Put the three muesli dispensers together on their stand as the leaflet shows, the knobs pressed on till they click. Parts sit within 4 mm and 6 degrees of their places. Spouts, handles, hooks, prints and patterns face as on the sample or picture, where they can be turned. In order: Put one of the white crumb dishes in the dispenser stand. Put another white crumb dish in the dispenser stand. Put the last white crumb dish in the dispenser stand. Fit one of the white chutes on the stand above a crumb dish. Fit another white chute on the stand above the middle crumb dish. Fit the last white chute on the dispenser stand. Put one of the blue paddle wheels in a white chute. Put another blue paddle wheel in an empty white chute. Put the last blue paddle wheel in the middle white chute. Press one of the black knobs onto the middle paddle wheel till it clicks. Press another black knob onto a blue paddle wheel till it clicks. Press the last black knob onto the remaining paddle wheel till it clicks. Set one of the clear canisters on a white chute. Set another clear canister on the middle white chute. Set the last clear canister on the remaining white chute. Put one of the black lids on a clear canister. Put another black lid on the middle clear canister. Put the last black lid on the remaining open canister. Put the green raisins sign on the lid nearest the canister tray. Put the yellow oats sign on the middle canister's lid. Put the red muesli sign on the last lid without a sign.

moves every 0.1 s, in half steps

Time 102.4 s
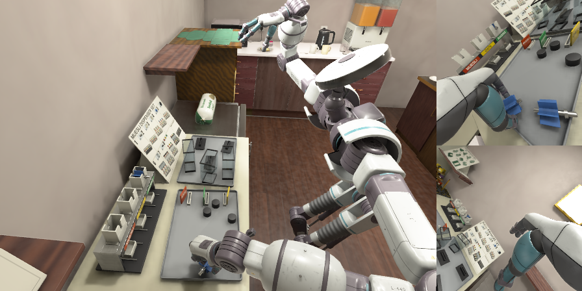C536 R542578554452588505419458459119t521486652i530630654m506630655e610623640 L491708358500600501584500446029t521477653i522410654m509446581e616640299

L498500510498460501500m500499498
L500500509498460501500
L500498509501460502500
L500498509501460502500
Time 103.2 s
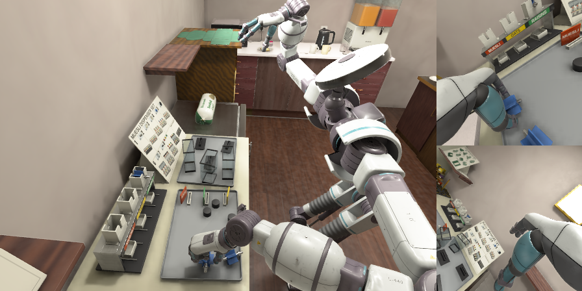C536 R542578554452588505419458459119t521486652i530630654m506630655e610623640 L491708361499600501600501501029t521477653i522410654m509445579e615640299

L498500510499460498500
L498500510497460499500
L498500510498460501500
L498500510500460500500
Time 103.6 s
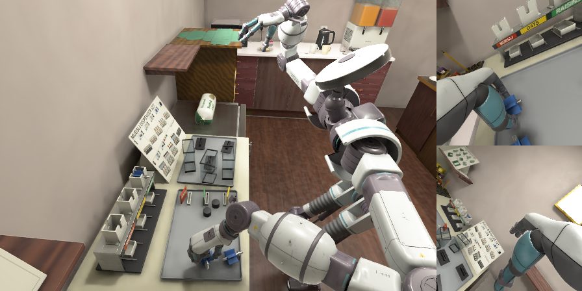C536 R542578554452588505419458459119t521486652i530630654m506630655e610623640 L491708363499600501596501529029t521477653i522410654m509445579e608640300

L497500508499462498500
L500500509499462498500e451492509
L500500509497462499500
L497500508498462501500
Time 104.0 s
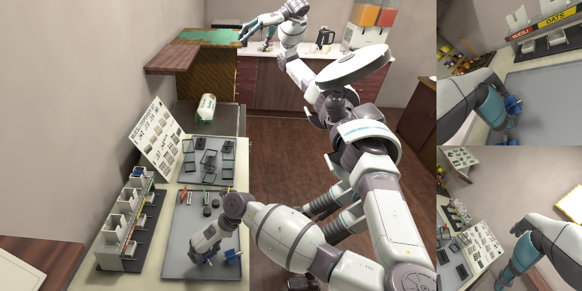C536 R542578554452588505419458459119t521486652i530630654m506630655e610623640 L490708365499600501584501554029t521477653i522410654m509445579e600639302

L499512507499472498500
L500520504499484498500
L501516502
L500508500500498500500
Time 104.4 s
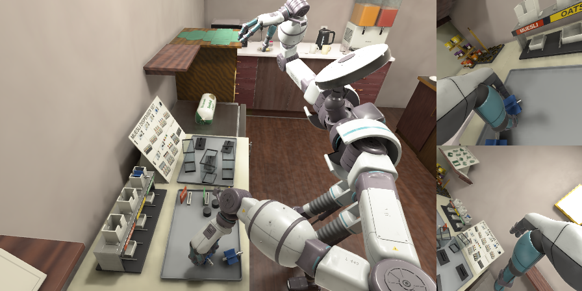C536 R542578554452588505419458459119t521486652i530630654m506630655e610623640 L490711366499600500575501566029t521477653i522410654m509445579e594639304

hold
hold
hold
Lt501487498i502513498
Lt500496500i500504500
